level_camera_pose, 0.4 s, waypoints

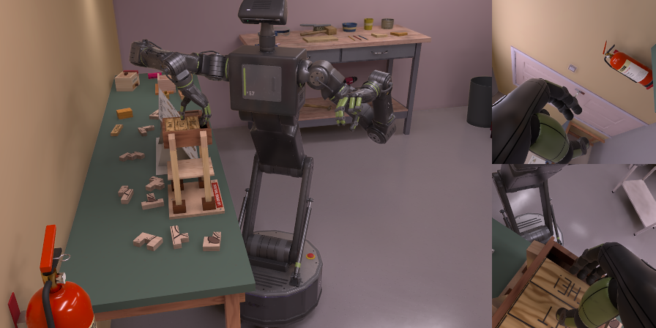R -213 614 1621, -31 95 8, 93 29 22, 51, tips 15 14 125, 21 80 125, 4 80 126, -13 80 122, -27 82 110. L 302 565 1399, -24 73 -64, 73 57 38, 33, tips 15 -23 124, 24 -71 125, 6 -71 125, -10 -40 66, -21 -39 59. Base. Camera 952, -1 44 90, 100 3 0
R447654655469595508593529522051t500500500i500500500m500500500r500500500l500500500 L575641600476573436573557538033t500500500i500500500m500500500r500500500l500500500 B500500500

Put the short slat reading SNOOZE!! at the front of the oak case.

R454636656468594507593530523051t500499500i500499500m500499500r500501500l500499500 Li500499500l500500499
